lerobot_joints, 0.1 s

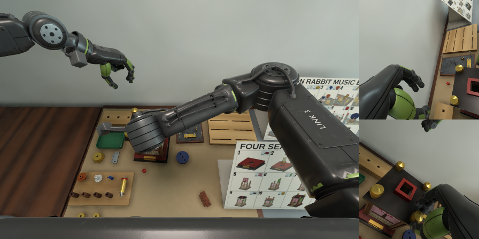R joints 82 1 -98 115 46 -103 117, 356 82 215, 0 2 -100, 100 -6 0, 17, tips 14 29 124, 24 62 126, 6 62 125, -10 42 56, -22 42 51. L joints 120 55 -123 104 112 -41 -11, 500 197 323, 1 -2 -100, -64 77 -2, 37, tips 15 -21 124, 24 -73 126, 6 -72 125, -10 -41 66, -21 -39 60. Torso joints 473. Base. Head 0 55. Camera 96 3 680, 57 0 -82, 0 -100 0
{"right_j1.pos": 82.3, "right_j2.pos": 0.8, "right_j3.pos": -98.1, "right_j4.pos": 115.2, "right_j5.pos": 46.2, "right_j6.pos": -102.8, "right_j7.pos": 116.7, "right_grip.pos": 18, "right_thumb_x.pos": 14.4, "right_thumb_y.pos": 29.5, "right_thumb_z.pos": 124.1, "right_index_x.pos": 23.8, "right_index_y.pos": 61.6, "right_index_z.pos": 125.8, "right_middle_x.pos": 5.6, "right_middle_y.pos": 62.3, "right_middle_z.pos": 125.2, "right_ring_x.pos": -10.3, "right_ring_y.pos": 42.2, "right_ring_z.pos": 56.0, "right_little_x.pos": -22.0, "right_little_y.pos": 42.0, "right_little_z.pos": 50.7, "left_j1.pos": 120.4, "left_j2.pos": 54.9, "left_j3.pos": -123.3, "left_j4.pos": 104.2, "left_j5.pos": 111.5, "left_j6.pos": -41.1, "left_j7.pos": -10.8, "left_grip.pos": 38, "left_thumb_x.pos": 15.3, "left_thumb_y.pos": -21.1, "left_thumb_z.pos": 124.2, "left_index_x.pos": 24.1, "left_index_y.pos": -73.0, "left_index_z.pos": 125.8, "left_middle_x.pos": 6.2, "left_middle_y.pos": -72.5, "left_middle_z.pos": 125.3, "left_ring_x.pos": -9.8, "left_ring_y.pos": -40.5, "left_ring_z.pos": 65.6, "left_little_x.pos": -21.5, "left_little_y.pos": -38.7, "left_little_z.pos": 59.9, "t1.pos": 472.6, "forward.pos": 0.0, "left.pos": 0.0, "turn_left.pos": 0.0, "pan.pos": 0.1, "tilt.pos": 55.0}

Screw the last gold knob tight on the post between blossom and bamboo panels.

{"right_j1.pos": 83.3, "right_j2.pos": -1.4, "right_j3.pos": -98.7, "right_j4.pos": 113.0, "right_j5.pos": 49.1, "right_j6.pos": -105.3, "right_j7.pos": 121.7, "right_grip.pos": 18, "right_thumb_x.pos": 14.4, "right_thumb_y.pos": 28.5, "right_thumb_z.pos": 124.1, "right_index_x.pos": 23.8, "right_index_y.pos": 62.6, "right_index_z.pos": 125.8, "right_middle_x.pos": 5.6, "right_middle_y.pos": 63.3, "right_middle_z.pos": 125.2, "right_ring_x.pos": -10.3, "right_ring_y.pos": 41.2, "right_ring_z.pos": 56.0, "right_little_x.pos": -21.6, "right_little_y.pos": 42.0, "right_little_z.pos": 50.5, "left_j1.pos": 120.4, "left_j2.pos": 54.8, "left_j3.pos": -123.4, "left_j4.pos": 104.2, "left_j5.pos": 111.4, "left_j6.pos": -40.9, "left_j7.pos": -10.7, "left_grip.pos": 38, "left_thumb_x.pos": 15.2, "left_thumb_y.pos": -20.7, "left_thumb_z.pos": 124.2, "left_index_x.pos": 24.2, "left_index_y.pos": -73.0, "left_index_z.pos": 125.8, "left_middle_x.pos": 6.0, "left_middle_y.pos": -72.5, "left_middle_z.pos": 125.3, "left_ring_x.pos": -9.8, "left_ring_y.pos": -40.5, "left_ring_z.pos": 65.2, "left_little_x.pos": -21.2, "left_little_y.pos": -38.6, "left_little_z.pos": 60.0, "t1.pos": 473.0, "forward.pos": 0.1, "left.pos": 0.0, "turn_left.pos": 0.0, "pan.pos": -0.1, "tilt.pos": 54.9}
